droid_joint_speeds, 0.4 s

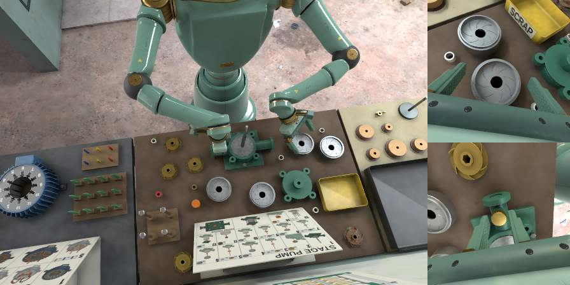R joints 93 23 -94 85 114 -99 3, 534 -96 78, 0 0 -100, -100 0 0, 34. L joints 77 37 -91 106 74 -128 -20, 547 251 61, 50 51 -71, 71 -71 -1, 110. Torso joints 287. Base. Camera 896 -145 1078, -36 3 -93, 14 99 -2

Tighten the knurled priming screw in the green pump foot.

[-0.19, 0.01, 0.28, 0.02, -0.09, -0.25, -1.97, 0.69, 0.00, 0.00, 0.00, 0.00, 0.00, 0.00, 0.00, 0.00, 0.000, 0.000, 0.000, 0.000]
